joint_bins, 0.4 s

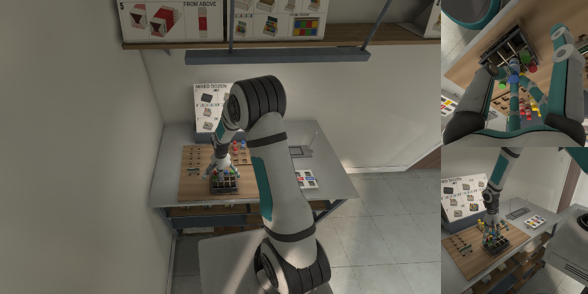R joints -10 41 111 0 28 17, 536 82 133, -1 0 -100, 99 -12 -1, 16, tips 0 -17 146, 89 -29 145, 9 12 146, -9 13 146, -90 -29 144. Torso joints 869. Base. Camera 19 174 961, 63 -11 -76, -17 -99 0

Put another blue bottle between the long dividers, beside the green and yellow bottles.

128 146 122 128 116 128 1 128 128 128 128 128 128 128 128 128 128 129 128 128 128 128 128 128 128 128
